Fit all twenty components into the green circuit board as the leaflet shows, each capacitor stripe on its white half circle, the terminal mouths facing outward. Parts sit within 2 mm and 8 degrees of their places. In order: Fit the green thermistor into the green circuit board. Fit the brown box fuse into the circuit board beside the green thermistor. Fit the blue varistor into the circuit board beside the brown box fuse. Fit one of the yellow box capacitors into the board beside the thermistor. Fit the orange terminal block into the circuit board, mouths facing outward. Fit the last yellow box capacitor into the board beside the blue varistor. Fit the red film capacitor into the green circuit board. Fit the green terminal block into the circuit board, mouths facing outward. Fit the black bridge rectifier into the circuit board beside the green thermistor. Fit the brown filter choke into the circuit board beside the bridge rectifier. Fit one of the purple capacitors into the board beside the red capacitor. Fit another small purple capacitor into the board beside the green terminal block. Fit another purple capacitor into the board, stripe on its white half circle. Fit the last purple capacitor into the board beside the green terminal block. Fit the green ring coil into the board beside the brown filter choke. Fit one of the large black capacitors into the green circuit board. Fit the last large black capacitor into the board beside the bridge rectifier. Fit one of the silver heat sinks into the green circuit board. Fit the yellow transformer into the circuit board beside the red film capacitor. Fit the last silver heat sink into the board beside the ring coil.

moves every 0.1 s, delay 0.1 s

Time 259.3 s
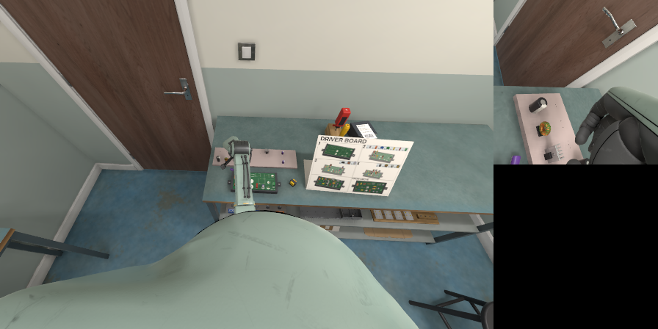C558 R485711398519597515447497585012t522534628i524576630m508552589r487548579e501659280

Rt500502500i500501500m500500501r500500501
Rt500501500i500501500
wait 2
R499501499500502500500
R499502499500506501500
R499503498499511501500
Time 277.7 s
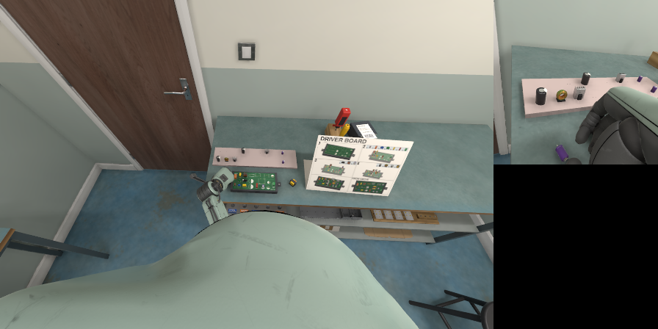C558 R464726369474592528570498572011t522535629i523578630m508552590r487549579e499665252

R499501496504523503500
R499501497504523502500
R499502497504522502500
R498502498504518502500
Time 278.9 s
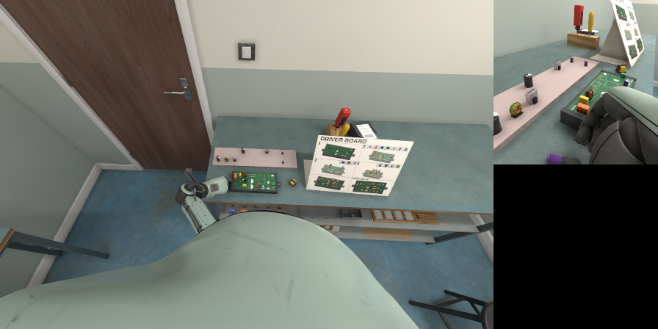C558 R465727367493585552599498517011t522535629i523578630m508552590r487549579e489663262

R496509517500502500500
R497513515500502500500
R498512508
R500510502
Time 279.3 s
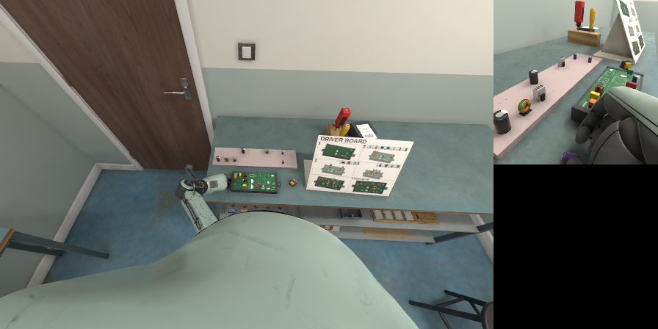C558 R463732374494586551599499514011t522535629i523578630m508552590r487549579e485661270

R500507500
R500505500
hold
hold
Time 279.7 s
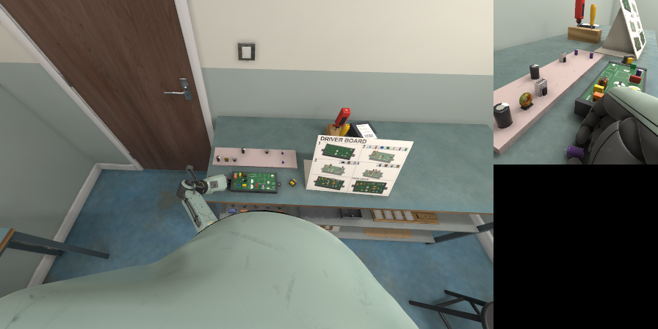C558 R463735375494586552599499514011t522535629i523578630m508552590r487549579e483660272

R501501499
hold
hold
R500501500t500499500
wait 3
Rt499499501
hold
hold
Rt499503500i500497500
Rt499504500i500495500
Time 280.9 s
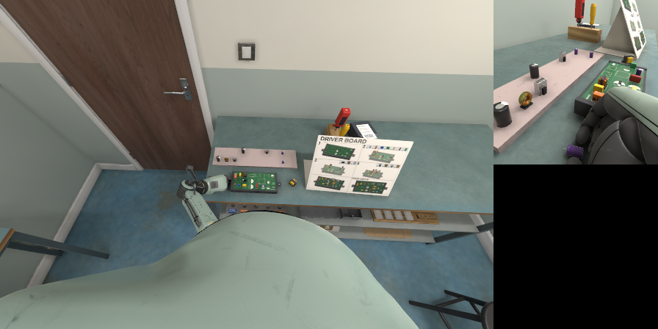C558 R463735375494586551599499514011t523535628i523578630m508552590r487549579e483660272

hold
Rt500503500i501495500
Ri501495500
hold
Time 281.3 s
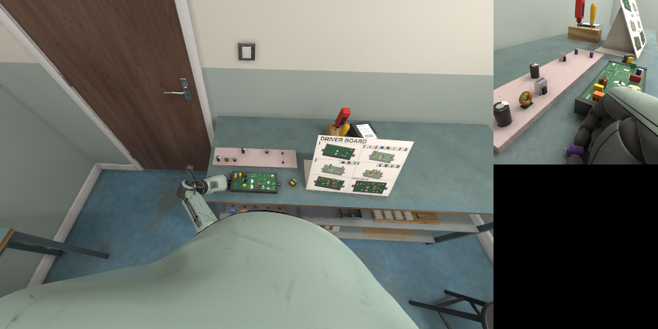C558 R463735375494586551599499514004t523539628i524572630m508552590r487549579e483660272

Rt499502500i500495500
Rt499503500i500495500
Ri500498500
Rt500500499i500499499m500500499
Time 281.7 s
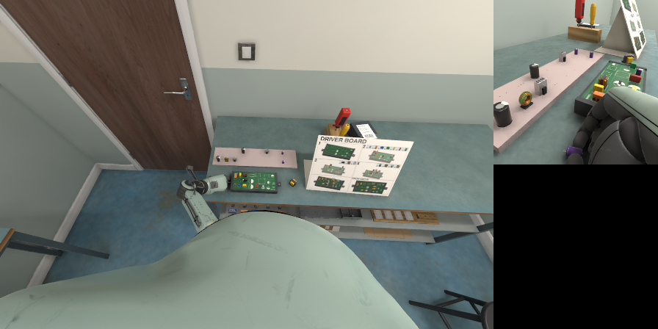C558 R463735375494586551599499514001t523540629i524568631m508552590r487549579e483660272

R501502500t500502499i500498498m500500496r500500497
hold
R500501500t500504499i501496498m500500496r500500496
Ri501496499m500500496r500500497
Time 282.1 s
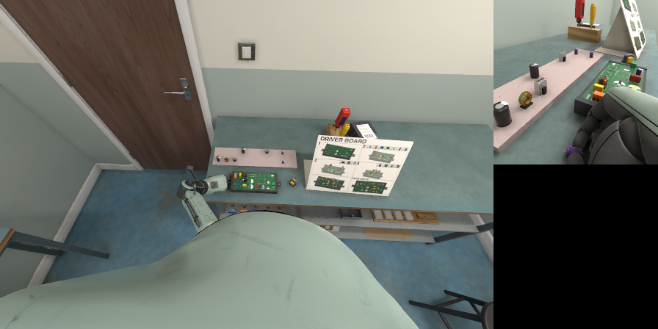C558 R463736375494586551599499514001t523540628i525568630m508553587r487549577e483660272

Rm500500496r500500497
Rm500500496r500500497
Rm500500496r500500497
R500499500r500501497
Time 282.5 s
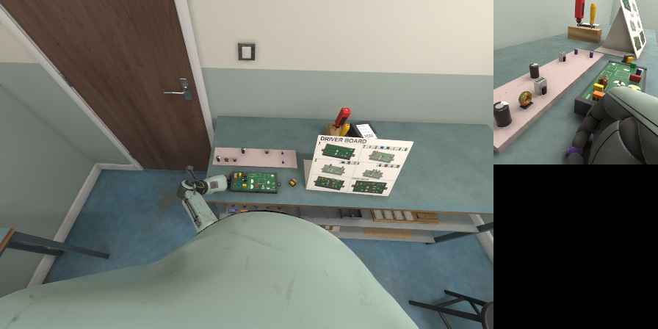C558 R463735375494586551599499514000t523541628i525567630m508553582r487549574e483660272

R500498500m500501497r500501497
R500496501t500503499i500498499r500501498
R500494500t500502499m500500501r500501500
R500491500500501500500r500500502
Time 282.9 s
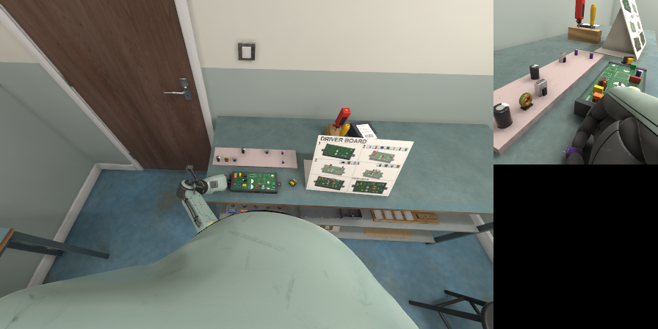C558 R463734375494586551599499514001t522541628i525567631m508554578r487550570e484660271

R500488500m500499503
R500487501i500498499
R500488500
R500491500
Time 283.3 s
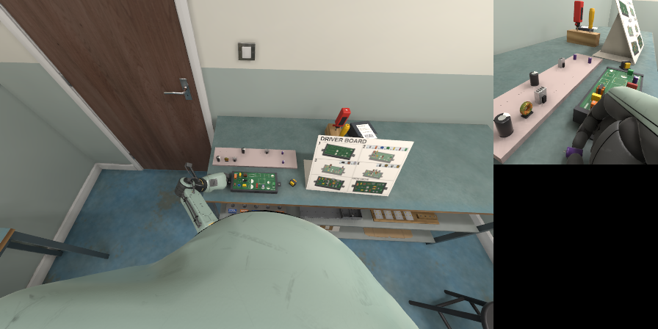C558 R463730374494586551599499513000t522540628i525567631m508552581r487550572e484660270

hold
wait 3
Rm500500501r500500501
Rt501503499
Rt501504499i501497499m500501500r500500499
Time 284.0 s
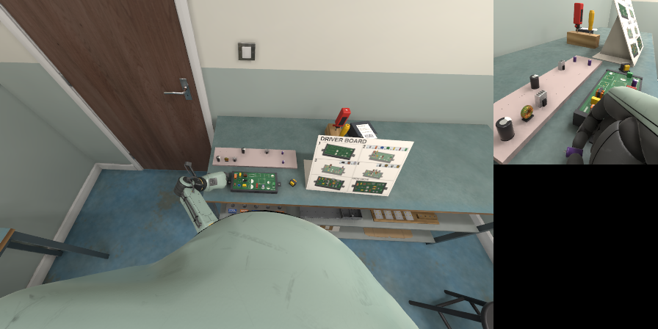C558 R463728374494586551599499513000t522540628i525567631m508552581r487550572e485661270

Rm500501499
hold
Rm500500499
R500498500
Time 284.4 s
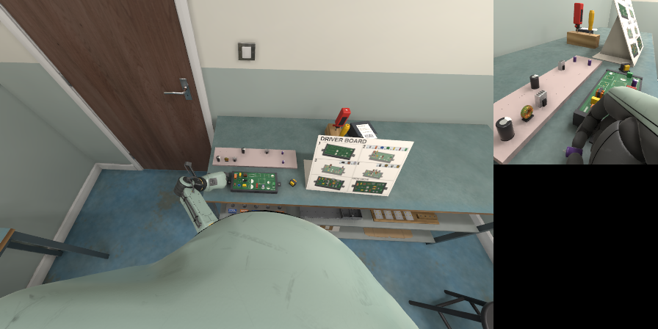C558 R463728374494586551599499513000t523541628i525567631m508553581r487550571e485661270

R500493500
R501487500499499500500
R506483501497495499500
R513483502495490498500
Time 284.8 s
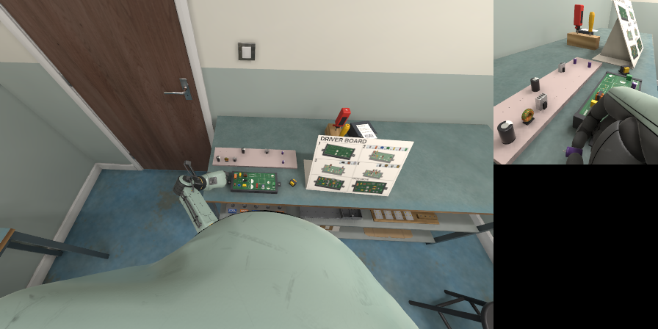C558 R463725374494586551599499514000t523541628i525567631m508553580r487550571e485661269

R518488502492486498500
R522493502490484497500
R523497503490483496500i500496498m500500499r500501499
R522499503491483495500t500504498i500495497m500500498
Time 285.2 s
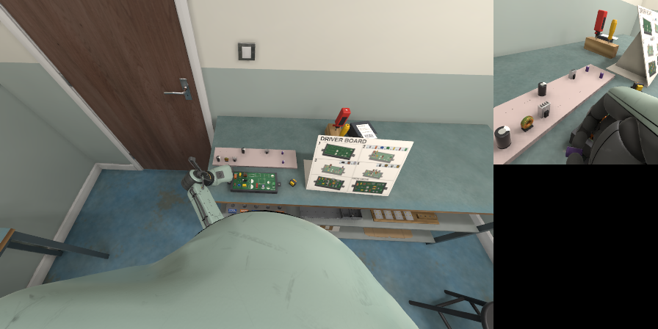C558 R470719375488592538594498533000t523541628i525567631m508553580r487550571e492663265

R522499503491482494500t501505498m500501497r500501498
R522499503492482493500t501506498i501494497r500501498
R522499503492483493500m500501498
R521500502492483492500t501507497i501494497r500501498
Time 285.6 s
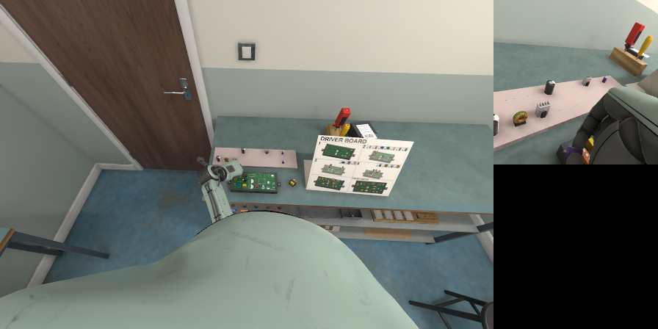C558 R480719376488597521581497558000t523541628i525567630m508554577r487551569e496664262

R521500502493482492500
R521500502493482491500
R521499502494482491500
R520499502495483491500
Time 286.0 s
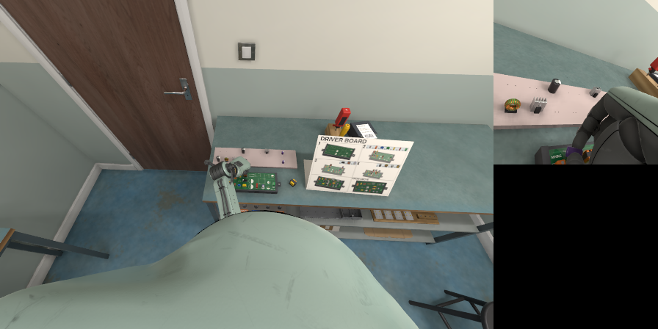C558 R490719376497600507562496578000t523541629i525567630m508554576r487552567e499664262

R520500501496483490500
R521500501496482489500
R520500501497482489500
R520500501498483489500
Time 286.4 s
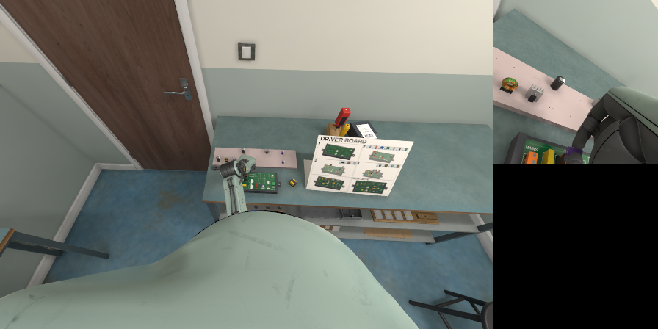C558 R500719376511599501538495592000t523541629i525567630m508554576r487552567e501664261

R521500500498483489500
R520500500499483489500
R520501500500482489500
R521501499501482489500
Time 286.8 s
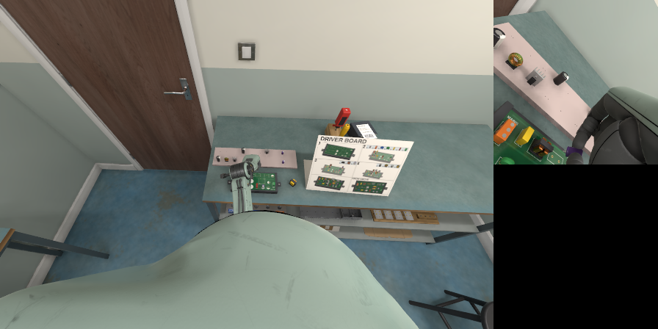C558 R510719377527596503511494599000t523541629i525567630m508554576r487552567e502665259

R521500499502483489500
R521501499502483489500
R521501499503482489500
R520501499504482490500
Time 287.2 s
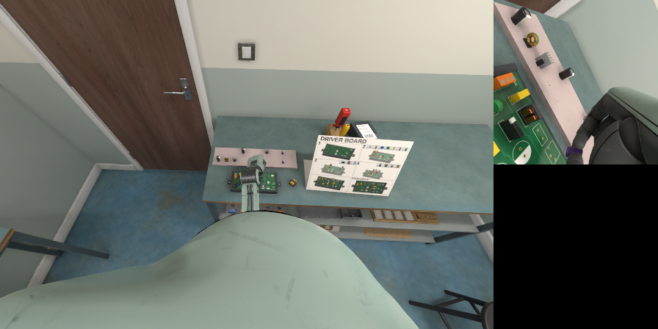C558 R520719377541590514482493598000t523541629i525567630m508554576r487552567e504665254

R519502498504484491500
R519501498504485491500
R518502498504486492500
R517502499504487493500
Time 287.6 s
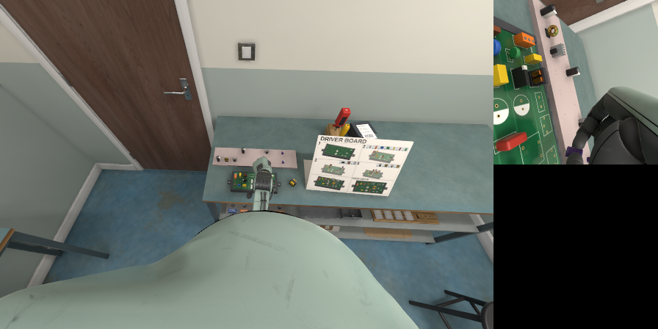C558 R529719377548582531457492590000t523541629i525567630m508554576r487552567e504666249

R516502499504488493500
R513504499504490494500
R510507499503492496500
R506509499502495498500t501505498i501496498m500500499
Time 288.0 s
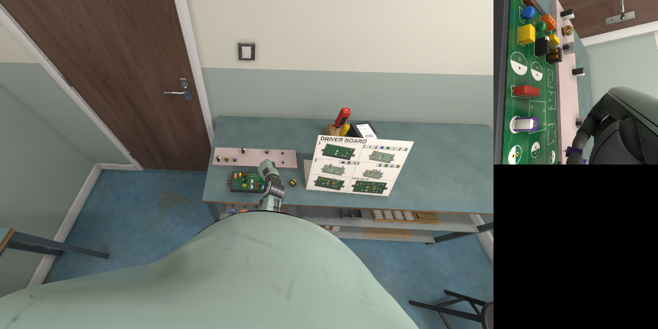C558 R535720377549576543442492581000t523541629i525567630m508554576r487552567e505666248

R502507500t501503499i501497499
R500504500m500499501r500499502
Ri500498499m500499503
R500500500r500499503
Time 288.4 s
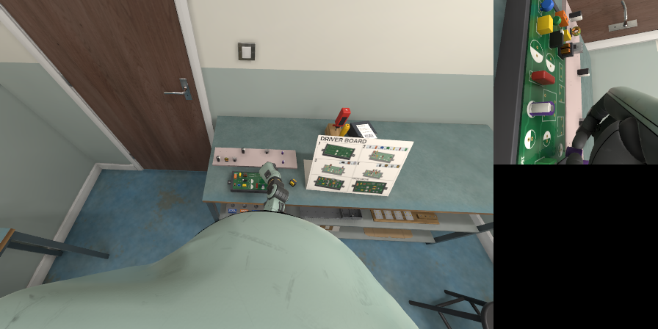C558 R537723377548573548437491577000t523541629i525567631m508554575r487552567e505666248

Rm500500502
R500500500501500498500
R499501500503502495500
R498502499506503492500
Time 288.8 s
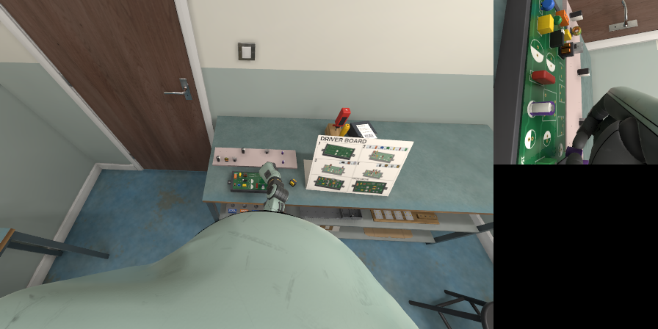C558 R537723377549572548437491577000t523541629i524567631m508553579r487551570e505666248

R497501498507504491500
R498501498507504491500m500500501
R498501499507503490500
R498501499505502493500
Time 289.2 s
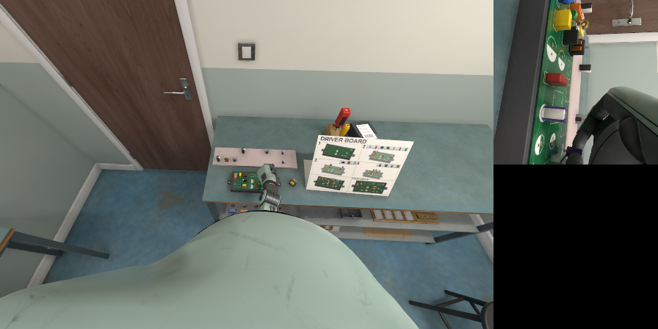C558 R537723377560561552440492580000t523541629i524567631m508553579r487551570e504666244

R498500500
hold
hold
R500501500
R500503500
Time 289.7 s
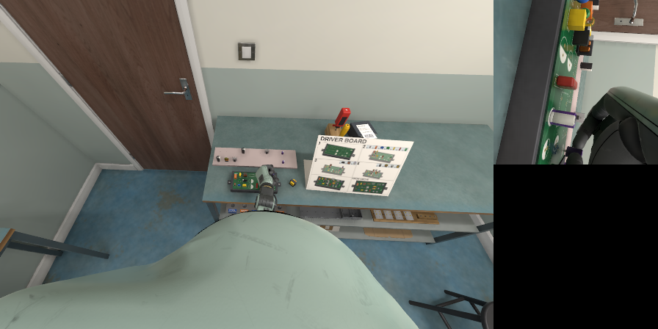C558 R536723377565555553441492580000t523541629i524567631m508553580r487551570e503666243

hold
hold
R500500500t501504498i501496498
R500499500t501505498i501495498m500500498r500500499
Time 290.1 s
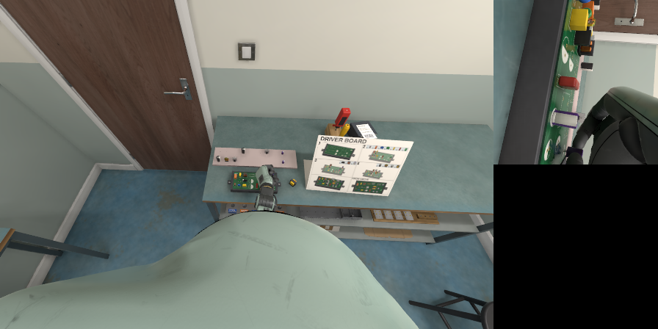C558 R536724377565554553441492580000t523541629i524567631m508553580r487551570e503666243

R500498500500498500500t501504498i501496498r500500498
R500498500501496500500t500503499i500497499r500500499
Rm500500501
Rr500500501
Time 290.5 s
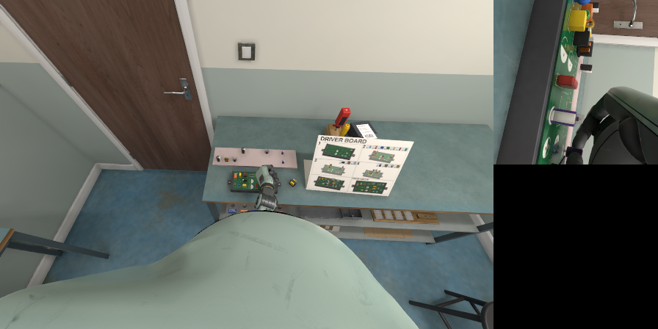C558 R536723377563554555439492579000t523541629i525567631m508553578r487551569e503666243

hold
hold
hold
R501500501500501500500
hold
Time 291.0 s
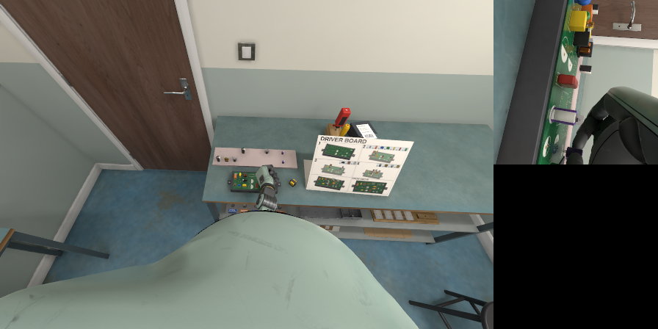C558 R536723377563554556438491578000t523541629i524567631m508553579r487551570e503666243

R500500500
hold
R500501500
R500502500
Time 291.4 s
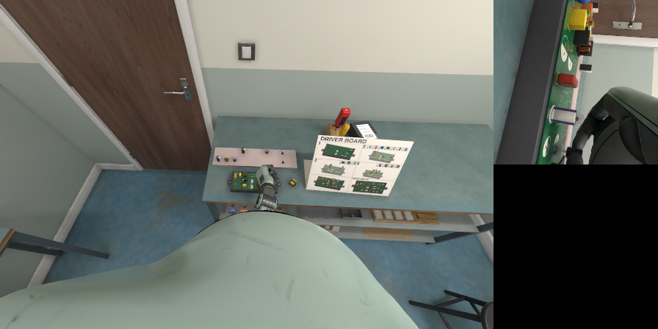C558 R536723377563554555439491579000t523541629i524567631m508553579r487551570e503666243

R500502500
hold
hold
R500500500
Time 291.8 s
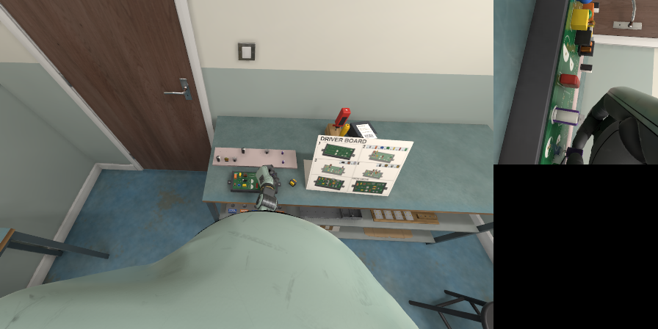C558 R536724377563554555439491579000t522541629i524567631m508553579r487551570e503666243

R500499500
R500498499
R499498499500501500500
hold
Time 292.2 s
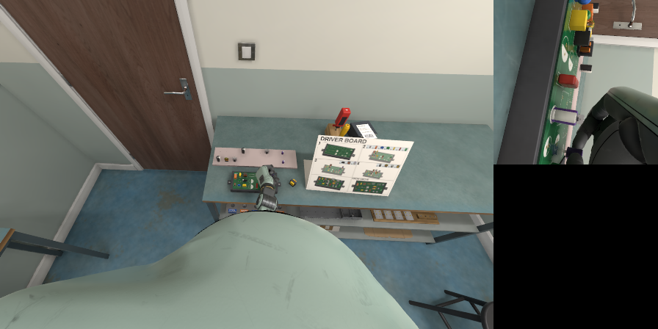C558 R536723377563554555439491579000t522541629i524567631m508553579r487551570e503666243

hold
hold
R500500501500501500500
hold
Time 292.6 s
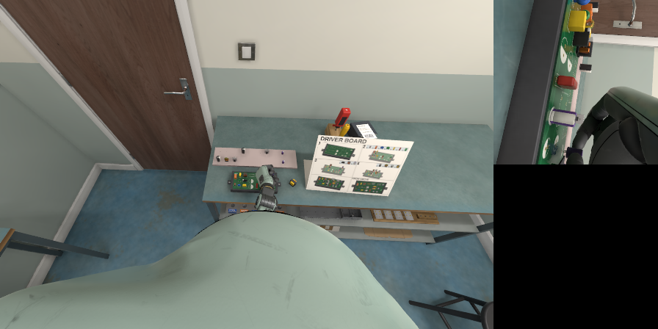C558 R536723377564554554440491579000t522541629i524567631m508553579r487551570e503666242

R500502500500501500500
R500503500
R500502500
hold
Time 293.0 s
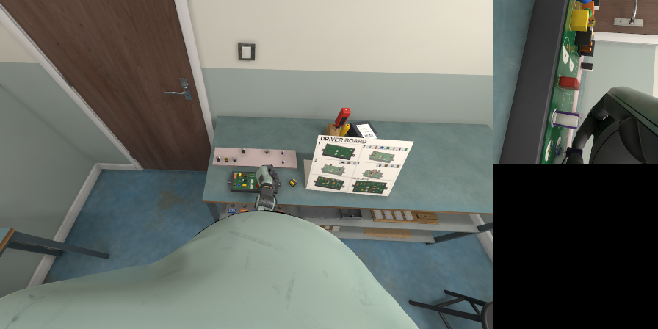C558 R536724377565554553441491580000t522541629i524567631m508553579r487551570e503666243

hold
R500501500
hold
hold
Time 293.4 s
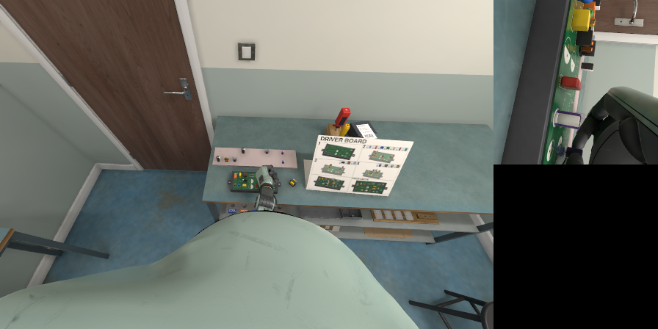C558 R536724377565554553441491580000t522541629i524567631m508553579r487551570e503666243

R500501500
R500502500
hold
Ri501496498
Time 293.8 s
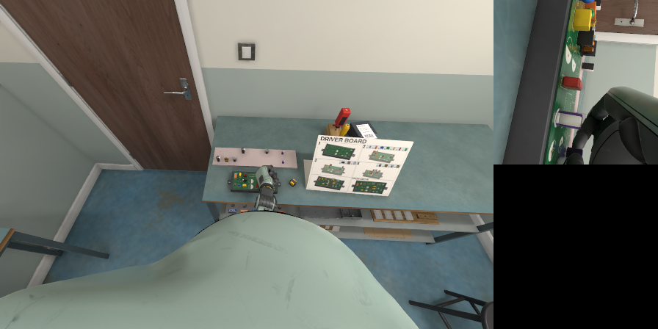C558 R536724377565554553441492580000t522541629i524567631m508553579r487551570e503666243

Rt502504498m500500499
Rt502505497i501495497m500500498r500500499
Rt501504498i500496498
Rt500501500i500499500m500500501
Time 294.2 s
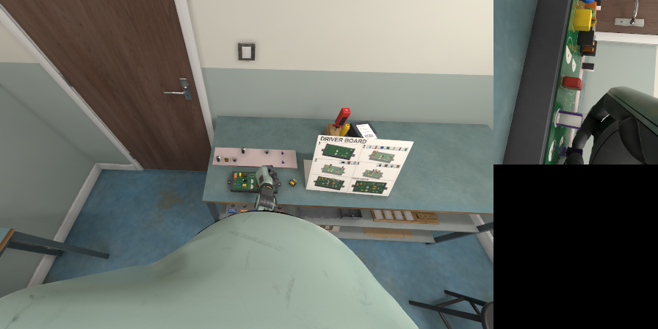C558 R536724377565554553441492580000t522541628i525567631m508553578r487551569e503666243

Rt500499500i500501500r500500501
Ri500501500r500500501
Rt500499500i500501500
Rt501498500i500501500
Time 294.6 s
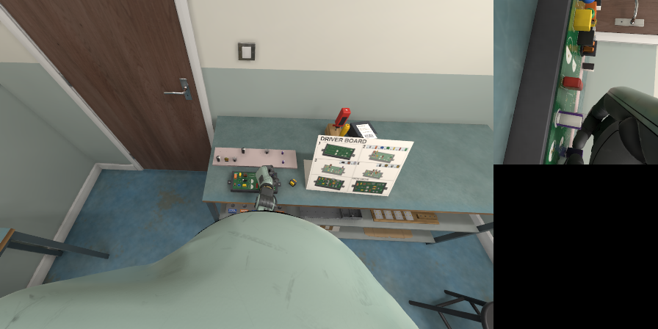C558 R536725377565555553441492580001t522540629i524568631m508553579r487551570e503666243

Rt501496500i500503500
Rt501495500i500504500
Rt501495500
Ri500501500
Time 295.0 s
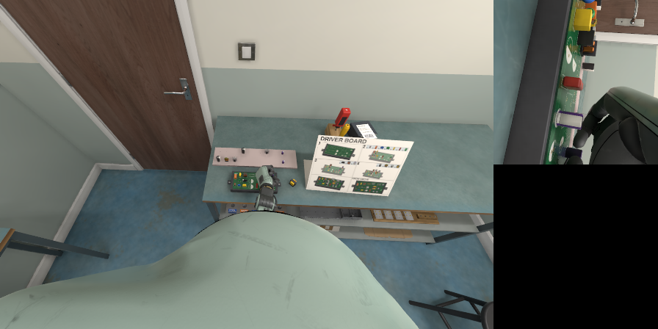C558 R536725377565554553441492580006t522538628i524571631m508553579r487551570e503666243

hold
hold
R500499500
R500493500
R500484500499500500500
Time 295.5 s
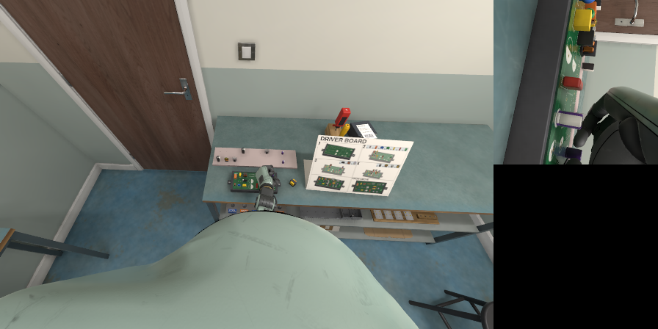C558 R536724377565555553441492580009t522535628i524572631m508553579r487551570e503666243

R500475501497500503500t500502500i499502499m500499504r500499503
R501471501494500507500t500503500m500499506r500498506
R502474501490500512500t500504500m500500507r500498507
R503480502487499515500m500500506r500499506
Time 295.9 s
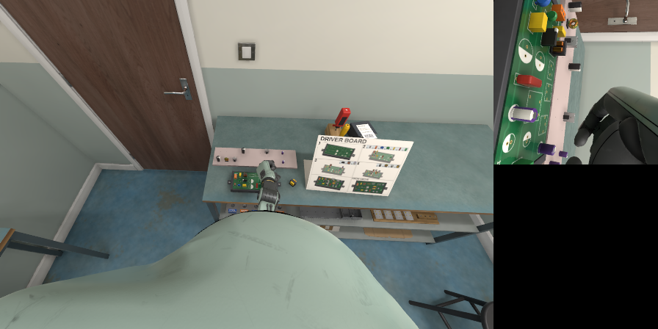C558 R536714377560563549441493581007t522537628i524574630m508552584r487549574e503666242

R503486503486499517500
R503492503485500517500r500500502
R503496503486500515500m500500502
R502499502489499513500r500500501
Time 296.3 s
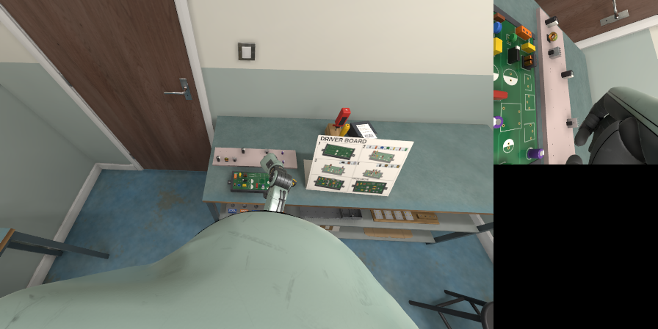C558 R536709377542584535442495581006t523539628i524574630m508552588r487549579e506665252

R502502501492499510500
R502505501495500506500
R501504501497500503500
hold
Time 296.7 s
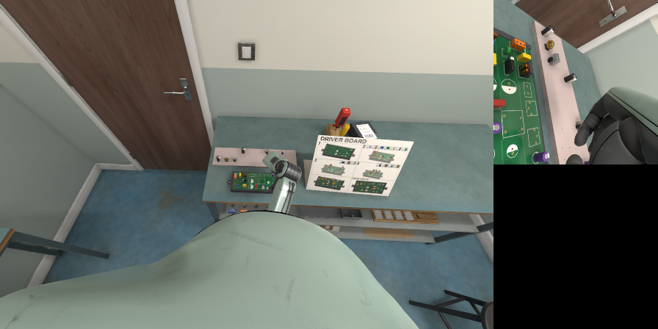C558 R536711377530592526441497581005t523539628i524574630m508552589r487549580e510664260

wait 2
Rt500500501i500500502
Rt500494507i498508510
Rt499477519i496526519
Rt501463520i496538517
